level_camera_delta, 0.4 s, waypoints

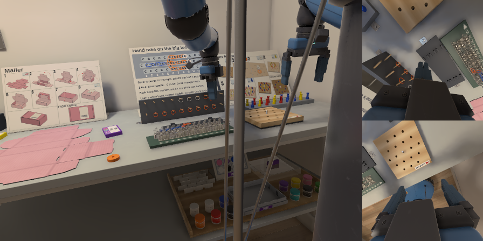R 374 87 649, 1 99 14, 100 0 -2, 94. L 116 150 811, 4 100 -2, -56 0 -83, 2. Base. Camera 250, -2 28 96, 100 8 0

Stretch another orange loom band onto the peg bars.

R500500500 L485503478498500496504 B500500500
